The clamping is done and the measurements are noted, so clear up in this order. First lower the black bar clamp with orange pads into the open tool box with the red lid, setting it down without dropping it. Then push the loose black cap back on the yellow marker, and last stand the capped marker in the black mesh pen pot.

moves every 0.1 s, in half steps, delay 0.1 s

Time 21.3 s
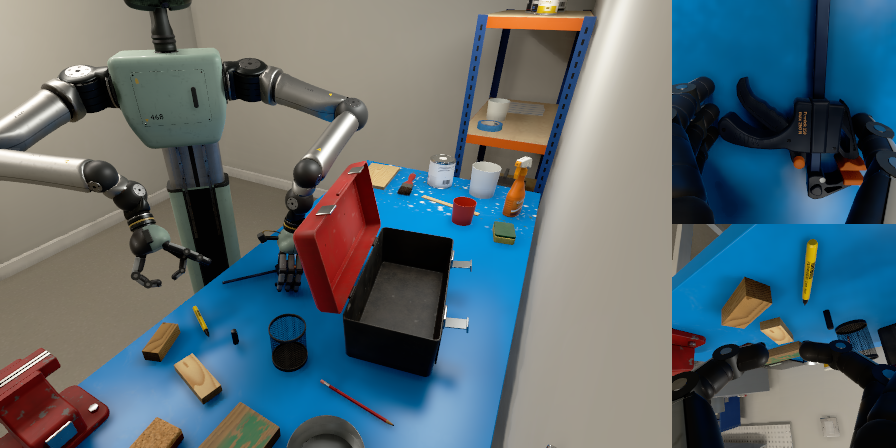C531 R397652433541578452583490555023t500479629i523602629m500519630r477603629e292582458 L460672470476597490474504596111t500567645i523438647m500438647r477435646e511578538

Li500510500m500498500r500514501
Lt500488502i500501500m500501500r500504501
Lt500475503i500504501m500508501r500510502
Lt500466502i500509501m500516501r500516502
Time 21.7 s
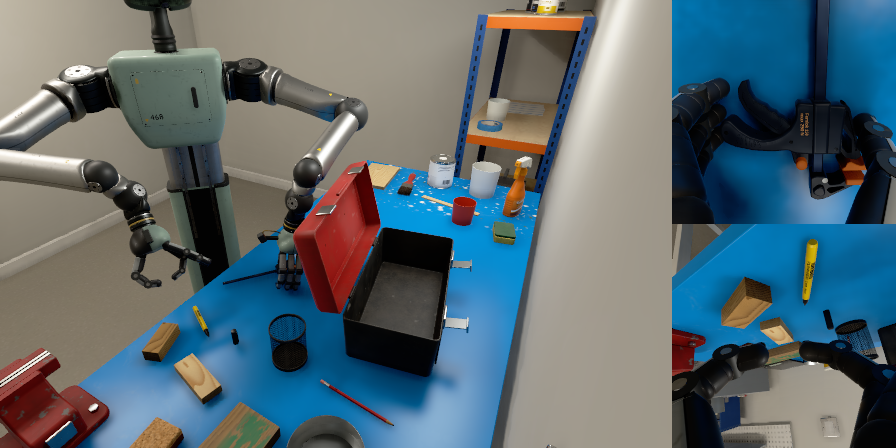C531 R397652433541578452583490555023t500479629i523602629m500519630r477603629e292582458 L461672469476597489474504596109t500569645i523448647m500442647r477441646e511578538

Lr500520502
Lt500469500i500512500m500519500r500528501
Lr500529501
hold
Lt500469500i500509500r500528501
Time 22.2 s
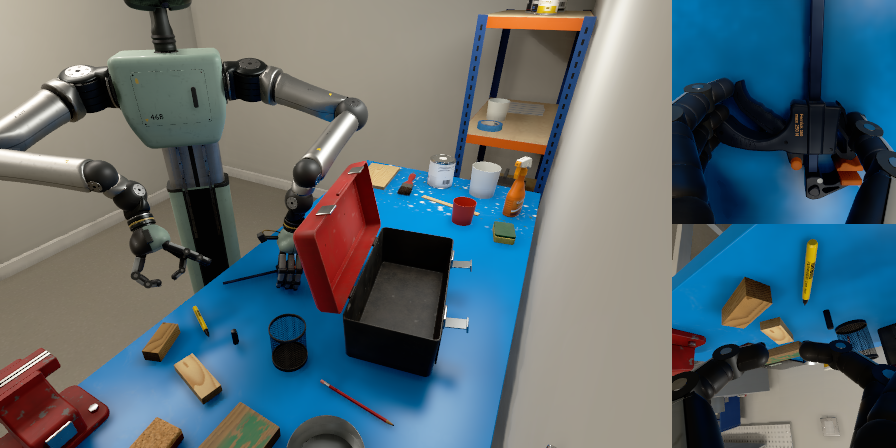C531 R397652433541578452583490555023t500479629i523602629m500519630r477603629e292582458 L460672470476597489474504596099t500562646i523451648m500445647r477439646e511578538

L499498503
L500484504
L498462505500498500500
L498432508496496502500
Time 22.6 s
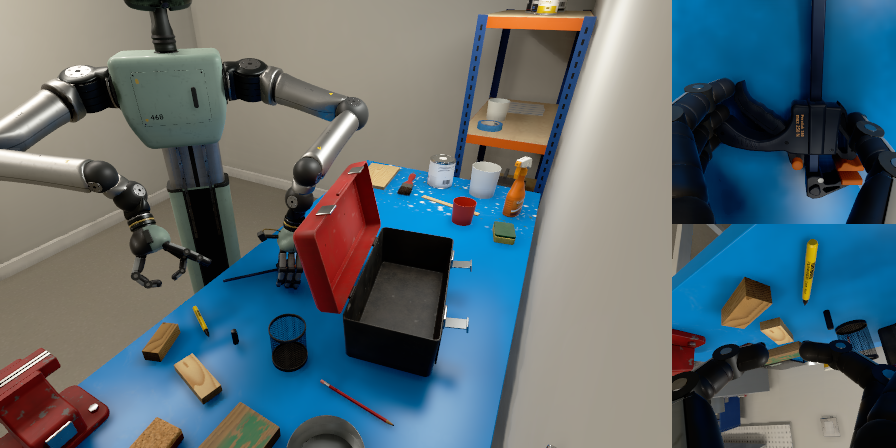C531 R397652433541578452583490555023t500479629i523602629m500519630r477603629e292582458 L461672470476597490474504596100t500563645i523452647m500445647r477440646e511577539

L499408514494496501500
L501398515492496502500
L502394517490496503500e518456542
L505394518489496504500e517458548
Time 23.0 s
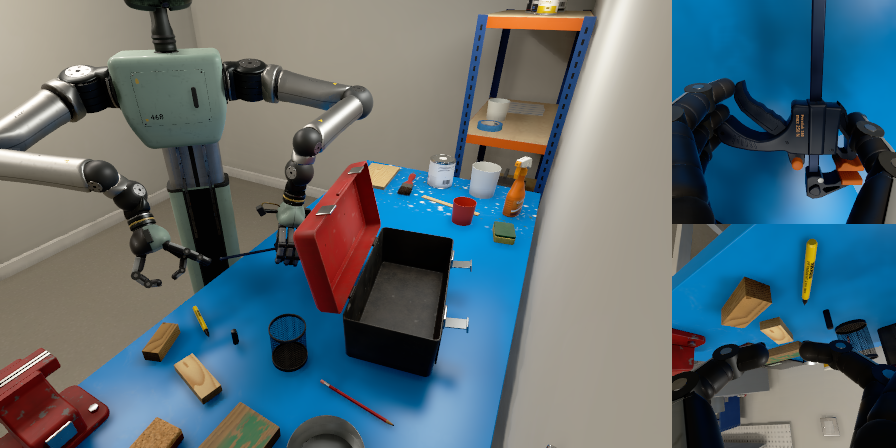C531 R397652433541578452583490555023t500479629i523602629m500519630r477603629e292582458 L461654472476596484471508595100t500563645i523452647m500445647r477440646e515571546

L506390515487494505500e514462551
L509392516487494505500e512464548
L511392512487494505500
L515392508487494505500
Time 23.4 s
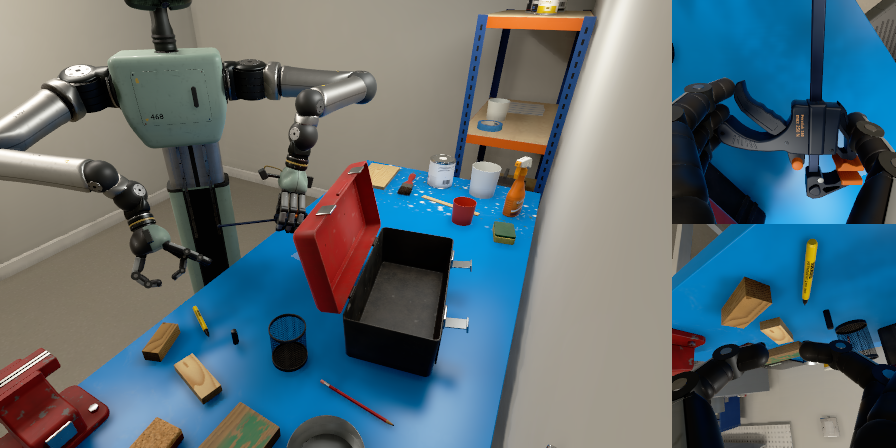C531 R397652433541578452583490555023t500479629i523602629m500519630r477603629e292581458 L463628476474593472466518592100t500563645i523452647m500445647r477440646e518562558

L518394504487492505500
L524396498486490508500
L529398491486490508500
L537404480487490509500
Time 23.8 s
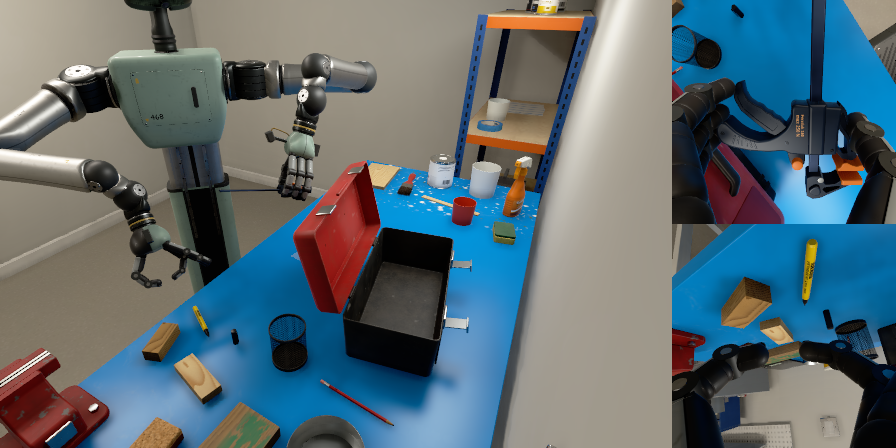C531 R397652433541578452583490555023t500479629i523602629m500519630r477603629e292582458 L468605477472588461459526587100t500563645i523452647m500445647r477440646e519556569

L542408473485488510500
L549414464486486512500
L555420459488484511500
L561428453491484512500
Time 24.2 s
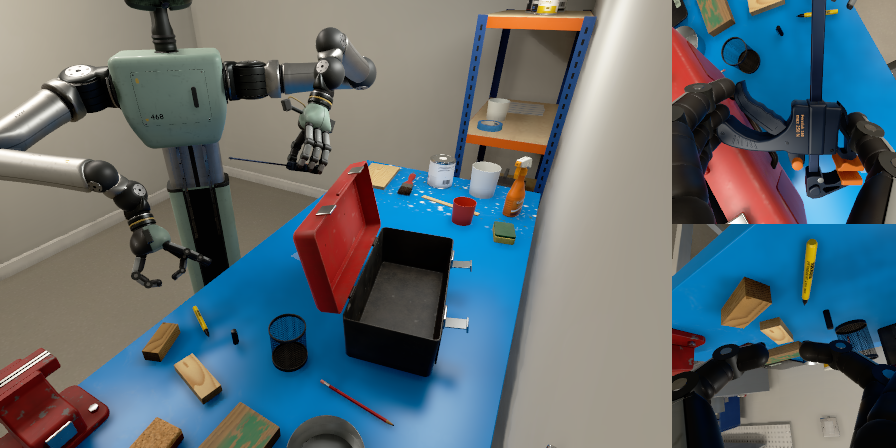C531 R397652433541578452583490555023t500479629i523602629m500519630r477603629e292582458 L479586470470581449448531580100t500563645i523452647m500445647r477440646e519554573

L565438449491482512500e499486478
L568450445491482512500
L574456444491480509500
L580470445493480508500
